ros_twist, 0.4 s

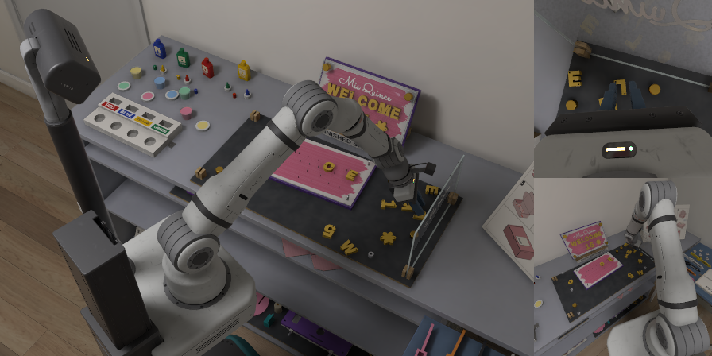R 693 -162 58, 30 -38 -88, -79 -61 0, 23. Base. Camera -318 -828 1487, 40 54 -74, 77 -63 -5

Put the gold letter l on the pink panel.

twist: {linear: {x: 0.001, y: -0.001, z: -0.008}, angular: {x: 0.00, y: 0.00, z: 0.00}}
gripper: {position: 0.023}
cmd_vel: {linear: {x: 0.000, y: 0.000}, angular: {z: 0.000}}
